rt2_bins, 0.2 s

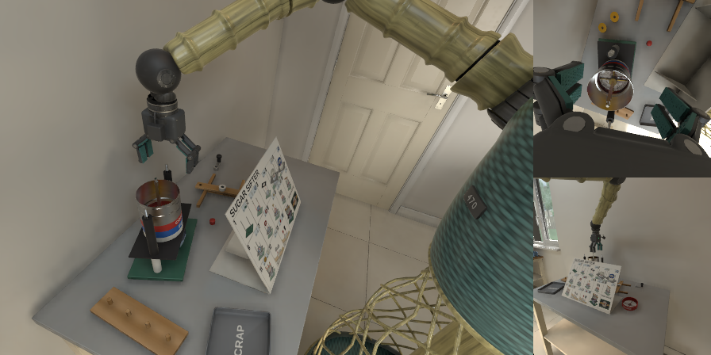R 823 -80 298, 0 0 -100, -100 -8 0, 112. Base. Camera 488 408 720, 12 -78 -61, -96 -26 14

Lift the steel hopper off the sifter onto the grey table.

0 133 152 116 128 128 155 0 128 128 128
